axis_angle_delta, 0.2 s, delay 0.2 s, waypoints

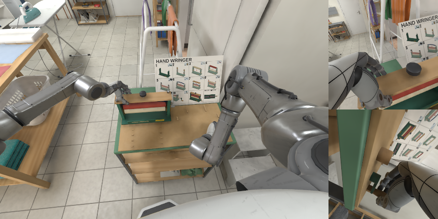R 409 -468 50, -19 -95 -24, 98 -20 0, 12, tips 16 36 134, 25 64 135, 6 63 135, -11 45 62. L 686 7 186, -9 -41 -91, -98 21 0, 50, tips 13 -18 134, 25 -84 135, 7 -85 135, -11 -85 131. Base. Head -17 52. Camera 129 -23 754, 59 -18 -79, -29 -96 0

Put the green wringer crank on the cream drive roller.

right position: 0.0 0.0 0.0; rotation: 0.85 -0.40 -0.33 0.6; gripper: 0.1; thumb: 0.3 2.5 -1.0; index: -0.2 -1.0 -0.4; middle: -0.1 -1.2 -0.6; ring: 0.0 0.2 -0.1
left position: 0.0 0.0 0.0; gripper: 3.6; thumb: 0.1 -2.6 -0.6; index: -0.1 1.6 -0.3; middle: 0.0 0.9 -0.2; ring: 0.0 0.4 -0.1
base: 0.0 0.0 0.0
